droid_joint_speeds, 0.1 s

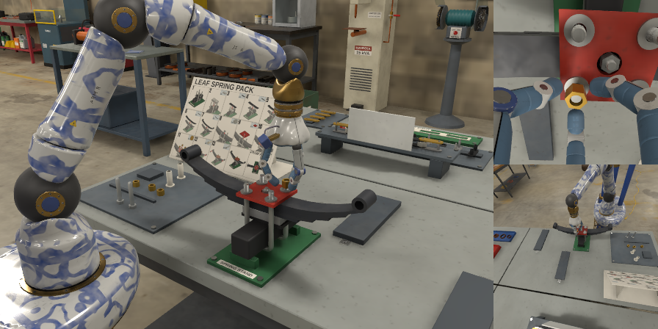R joints 26 24 -9 90 4 67 -98, 463 -256 1035, -1 0 -100, 46 89 0, 31, tips 0 -23 147, 21 12 146, -21 12 147. Torso joints 528. Base. Camera -306 -750 1441, 73 57 -38, 61 -79 -2

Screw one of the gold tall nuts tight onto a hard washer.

[0.29, 0.03, 0.39, -0.05, -0.18, 0.05, -1.87, 0.82, 0.000, 0.030, 0.000, -0.028, -0.012, 0.001, 0.019, -0.014, 0.000, 0.000, 0.000, 0.000, 0.00]
